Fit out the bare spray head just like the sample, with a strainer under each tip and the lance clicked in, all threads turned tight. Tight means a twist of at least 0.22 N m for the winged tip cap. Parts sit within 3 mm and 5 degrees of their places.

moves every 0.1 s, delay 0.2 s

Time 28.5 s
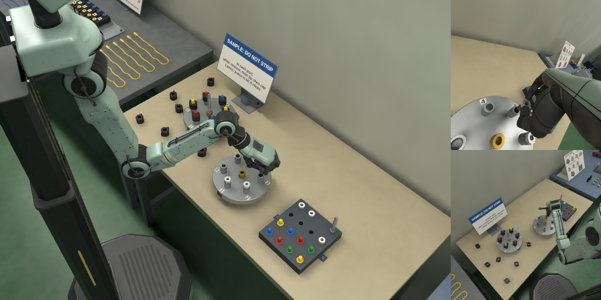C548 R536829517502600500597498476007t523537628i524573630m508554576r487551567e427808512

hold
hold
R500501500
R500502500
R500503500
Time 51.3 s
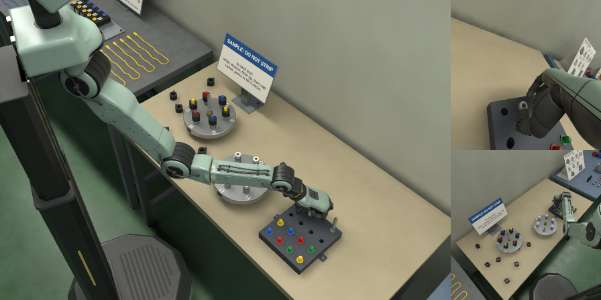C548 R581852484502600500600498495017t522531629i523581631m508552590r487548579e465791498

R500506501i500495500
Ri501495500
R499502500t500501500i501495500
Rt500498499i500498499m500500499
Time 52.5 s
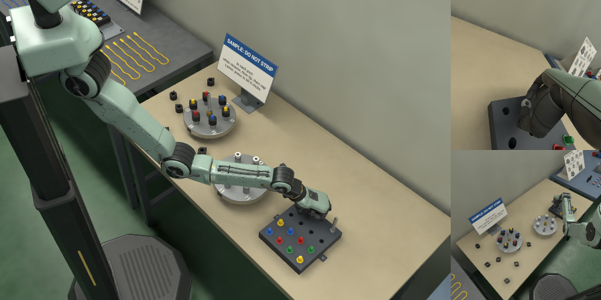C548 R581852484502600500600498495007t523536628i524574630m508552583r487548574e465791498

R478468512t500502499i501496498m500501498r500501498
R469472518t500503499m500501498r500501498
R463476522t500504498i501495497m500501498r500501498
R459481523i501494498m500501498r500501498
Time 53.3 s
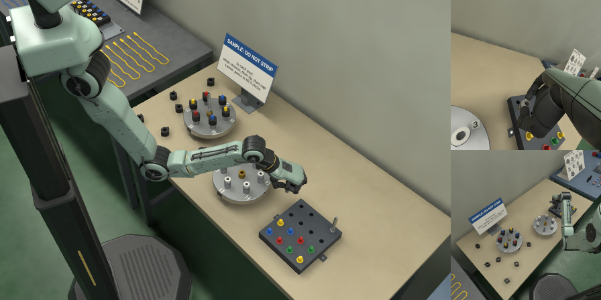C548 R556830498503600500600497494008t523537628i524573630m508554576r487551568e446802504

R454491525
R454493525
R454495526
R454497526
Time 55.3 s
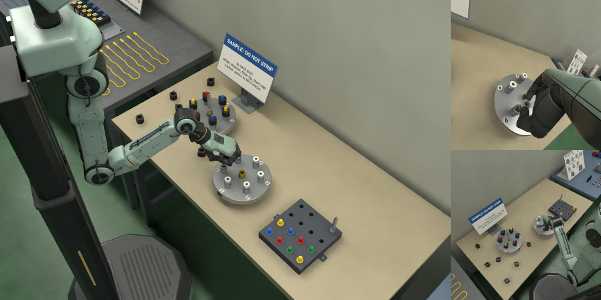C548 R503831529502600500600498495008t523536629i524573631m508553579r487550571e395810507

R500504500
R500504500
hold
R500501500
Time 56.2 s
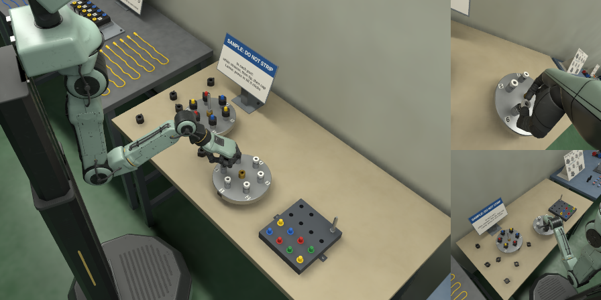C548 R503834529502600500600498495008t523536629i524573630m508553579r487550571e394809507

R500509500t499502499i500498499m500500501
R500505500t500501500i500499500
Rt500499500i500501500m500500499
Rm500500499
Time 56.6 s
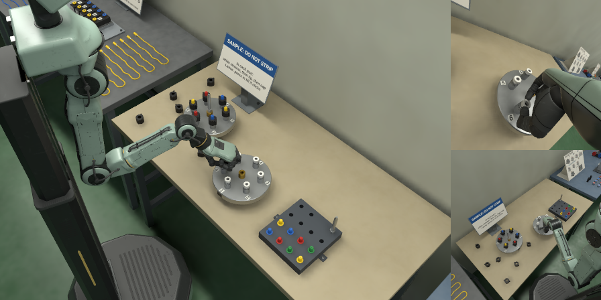C548 R503839529501600500600499495008t522536629i524573630m508553579r487550571e392809506

R500501500t500498500i500501500
Ri500501500
Rt500496501i499503500
Rt500497500i500503500
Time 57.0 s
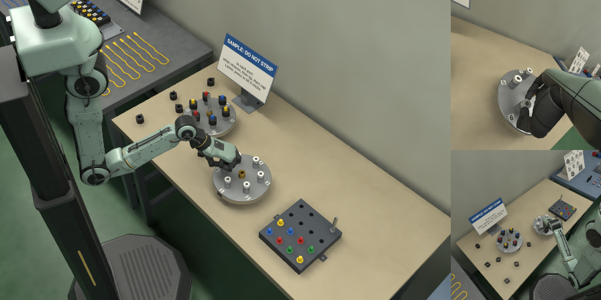C548 R503839529502600500600498495010t522535629i524575630m508553579r487550571e392809506

Rt500499500i499504500m500499504r500499503
Rm500500507r500499506
R500499500t500502500i500499500m500500510r500498508
R500494500i500499500r500499506
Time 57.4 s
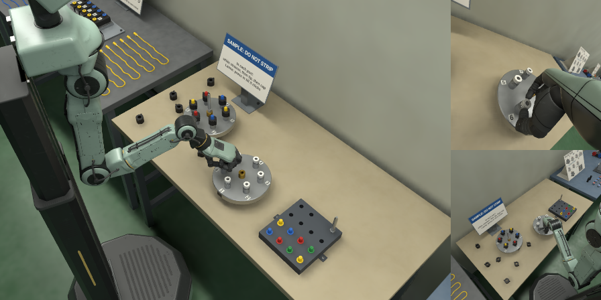C548 R503839529502600500600498495015t522531629i524578631m508553580r487550571e392809506

R501489499t500503499i500497499m500500503r500500502
R506486491t500501500i500499500m500500501r500500501
R513485482
R520488471t500502499i500497499m500500499r500500499
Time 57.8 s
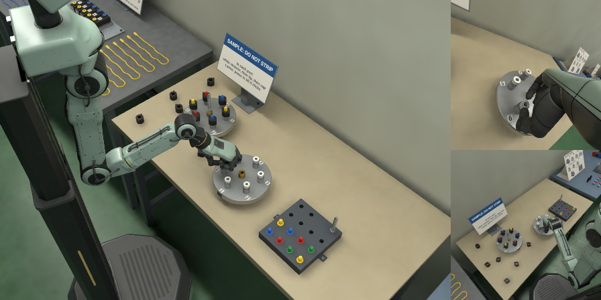C548 R503837529502600500600498495013t522533629i523578630m508553589r487548579e393809506

R526492462t500501500i500499500m499500500r500500501
R528496458r500500501
R529498458t500501501i500501501m500500501r500500501
R529500457
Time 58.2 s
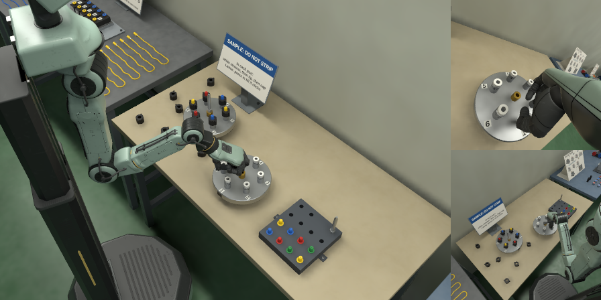C548 R511832517501600501600499495009t522535628i524575630m508553589r487548579e401810509

R529502457
R529504458499500499500
R528505458
R528506458
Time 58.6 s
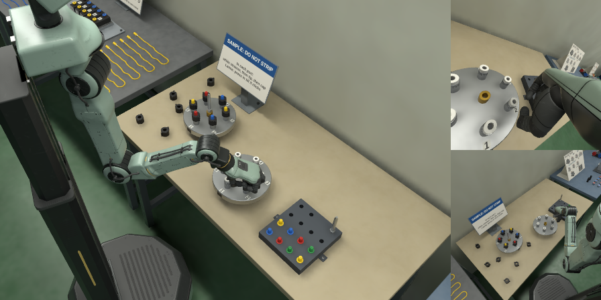C548 R523832497501600501600499495009t522536629i524576631m508552590r487548580e415810508

R528508458499500500500
R529511459
R528513460499500499500
R526516462
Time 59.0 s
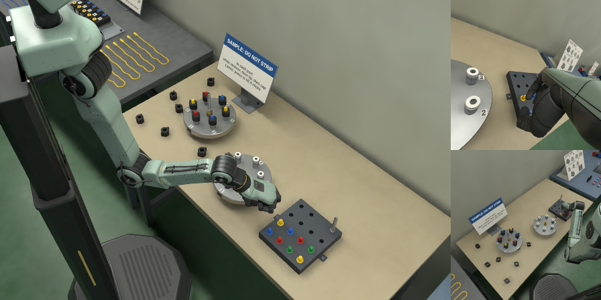C548 R535835478501600501600499495009t522536629i524576631m508552590r487548580e428807502

R523519466
R516521476
R510521486
R504517495
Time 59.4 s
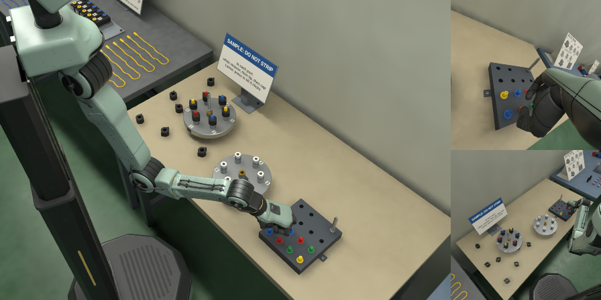C548 R546842461501600501600499496009t522536629i524576631m508552590r487548580e440803493

R501511500
R500506502
hold
hold
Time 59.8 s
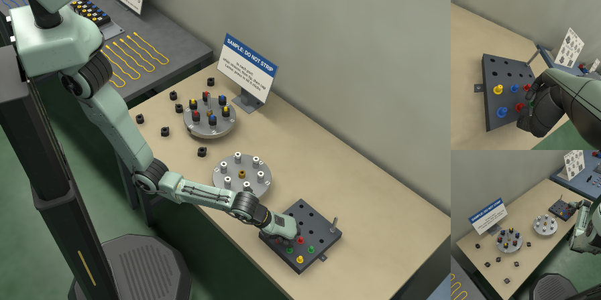C548 R549849457501600500600499496009t522536629i524576631m508552590r487548580e442802492

hold
hold
R500508500
R500514500t500501500i500498500
R500512501t500504500i501495500
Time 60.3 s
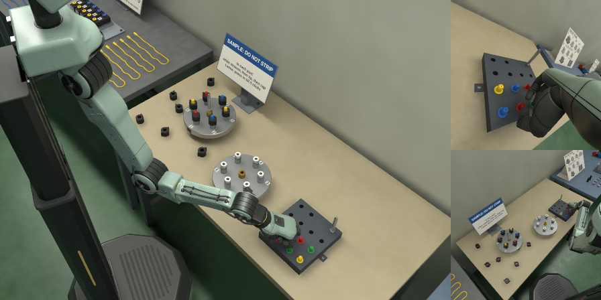C548 R549850457502600500600498496009t522536629i524576631m508552590r487548580e441802492

R500507500
Ri501495500
Rt500502500i500495500
R500500500
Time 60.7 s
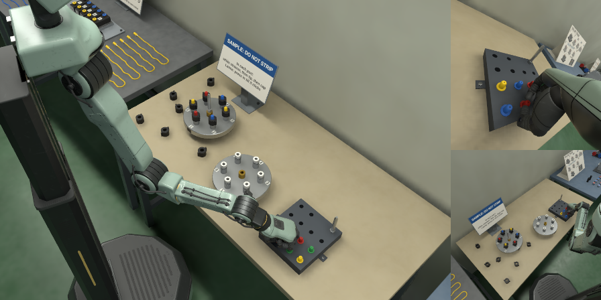C548 R549854457502600500600498496004t523539629i524572631m508552590r487548580e441802492

Rt500500499i500499499m500500499r500500499
Rt500503497i500497497m500500497r500500497
R500500501t501505496i501495496m500499496r500500496
R500495501i501496497m500500496
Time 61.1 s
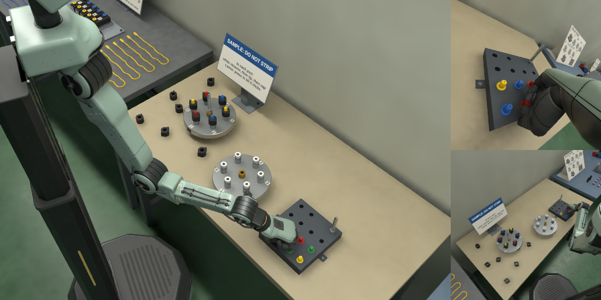C548 R549855457502600500600498495002t522540630i524569631m508552589r487548580e441803492

R499488501t500506498i501494498m500500496r500500496
R496479504m500500496
R492473509t500505499m500500496r500500497
R485470518m500500496r500501497
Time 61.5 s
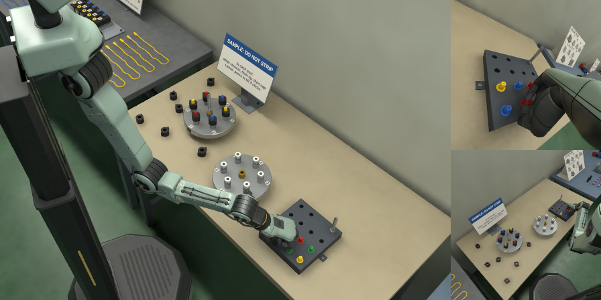C548 R549852457502600500600498496001t523541627i525569629m508552584r487548575e441803492

R478470527500499501500
R473473533m500500496r500501497
R470478535
R469483536m500501497r500501497
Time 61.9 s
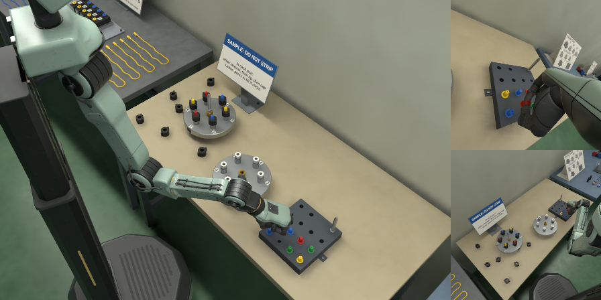C548 R543839465502600499600498496001t522541628i524568630m508552580r487549571e436805496

R469485538501499501500
R469487539
R468490539501499501500m500501500r500502499
R467493539
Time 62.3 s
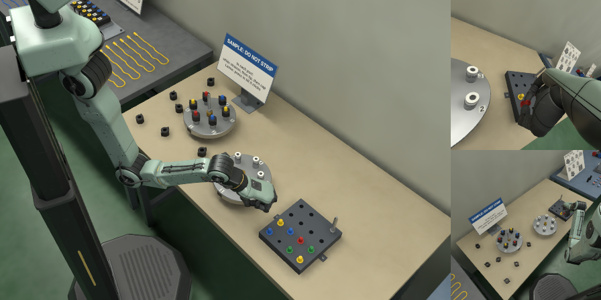C548 R530831481502600499600498497001t522540628i524568630m508553576r487550568e424808504

R468495539
R469499538501499501500
R471503535
R478509526
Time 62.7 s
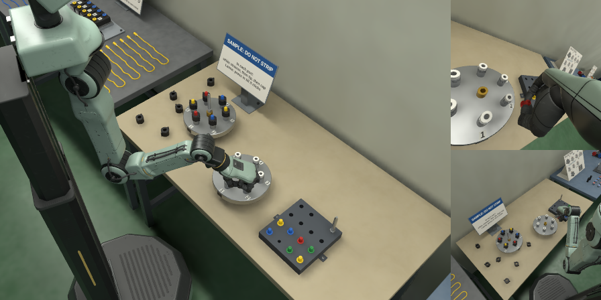C548 R516827499502600499600498497002t522540628i524568630m508554576r487552567e410810509

R486514517
R493514508
R498511502
R500506500
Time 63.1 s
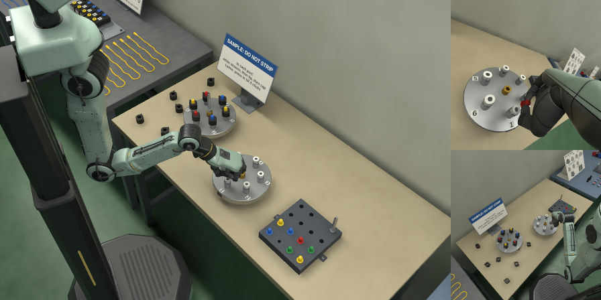C548 R507830511502600500600498498002t522540628i524568630m508554576r487552567e398810510

hold
hold
hold
R500501501
R499502501
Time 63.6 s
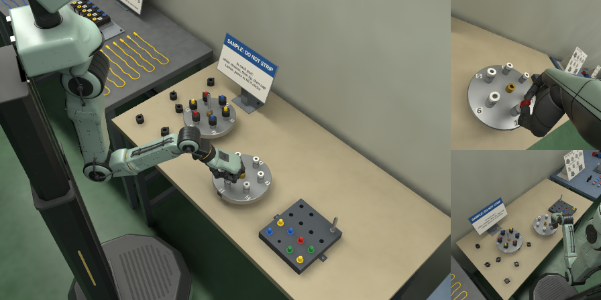C548 R506833511502600500600498498002t522540628i524568630m508554576r487552567e396810510

R499504500
R499505500
R500505500
R500505500
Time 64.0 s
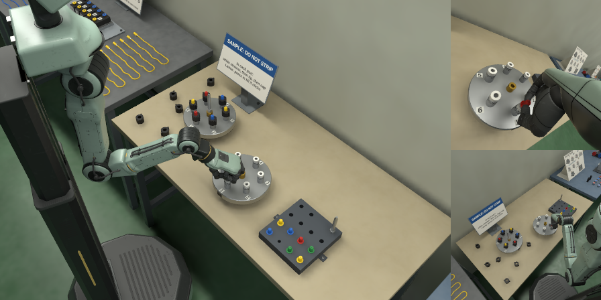C548 R506835512501600500600499498002t522541628i524568630m508554576r487552567e395810510

hold
hold
Rt501504498i501496498
Rt500501500i500499500
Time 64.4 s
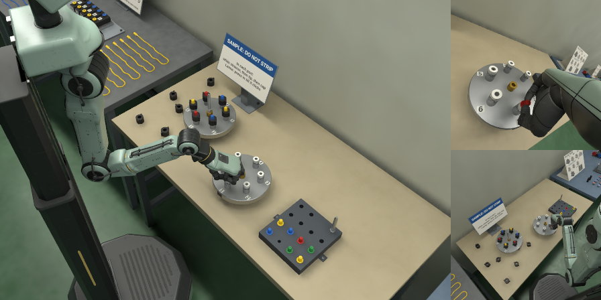C548 R506836512502600500600498498002t522540628i525568630m508554576r487552567e394809510

Rt500499500i500501500
hold
Rt500499500i500501500
Rt500499500i500501500
Rt500498500i499502500
Rt500497500i499503500
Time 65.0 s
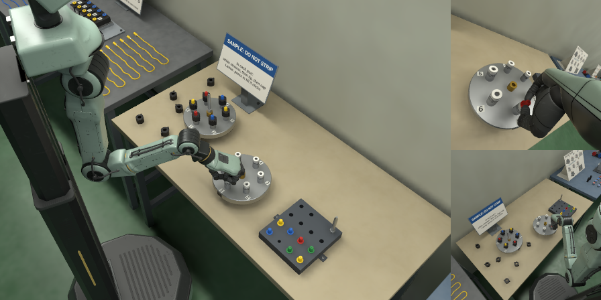C548 R506836512502600500600498498005t522538628i524570630m508554576r487552567e394809510

R500500500
R500496500t500495500i499506500m500499502r500499502
R501490499t500497500i499504500m500499506r500498506
R507485493t500500501m500498509
R513483485i500501501m500499509r500499506
R521487474m500500507r500499506
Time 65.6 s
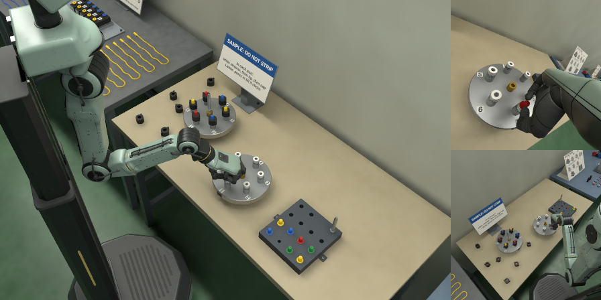C548 R506834511502600500600498498011t522534628i524576630m508553578r487551569e395810510

R528494466t500501500r500499506
R531500462m500500502r500499504
R532504462499501500500
R531507462
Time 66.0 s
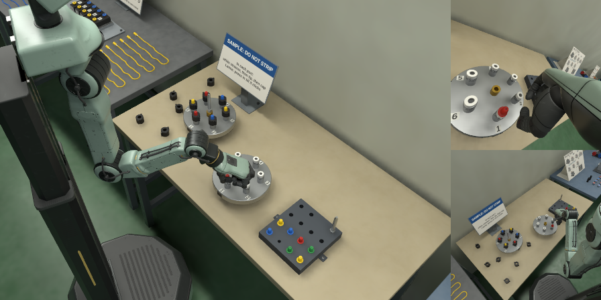C548 R515829501502600501600498498010t522535629i524577631m508552588r487549578e408810510

R530510463m500500501
R530514464500501499500
R529517465
R527522468499501499500
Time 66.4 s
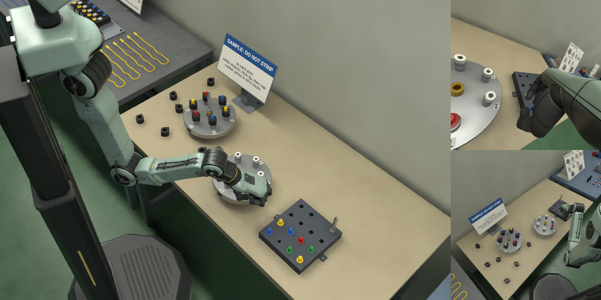C548 R528832483501600500600499497010t522536629i524577631m508552589r487549579e422809504

R523526473
R514526482499501499500
R507523491
R503518498
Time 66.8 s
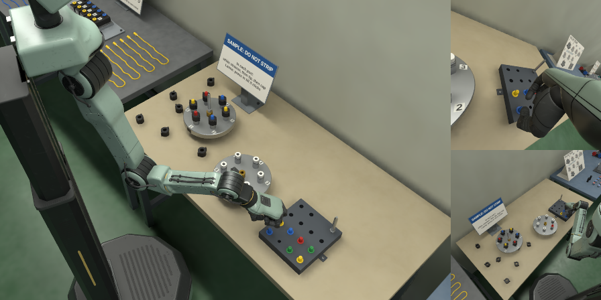C548 R539841469501600501600499496009t522536629i524577631m508552590r487549579e432806498

R500511501
R499506501
hold
hold
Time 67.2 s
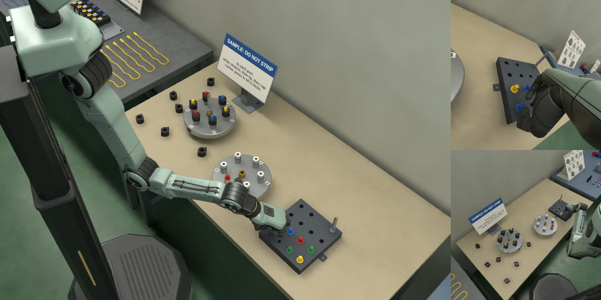C548 R541849466501600500600499496009t522536629i524577631m508552590r487549579e433806498

hold
R500507500
R500513500t500501500i500498500
R500512500t500504500i500495500
